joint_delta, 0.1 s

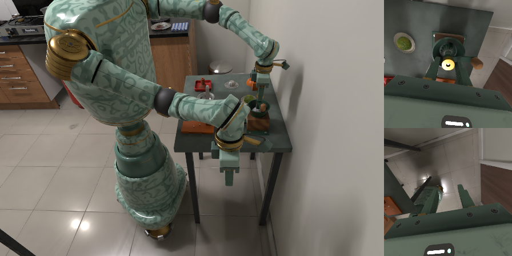R joints 59 -14 39 80 73 152 -113, 541 -342 991, 2 -1 -100, 18 -98 2, 46. L joints 90 14 -107 54 122 -87 70, 592 141 931, -1 1 -100, 9 -100 -1, 38. Torso joints 377. Base. Camera 599 -757 1546, -26 70 -67, 96 28 -8

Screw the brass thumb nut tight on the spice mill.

L514496471504518516762500 B500500500
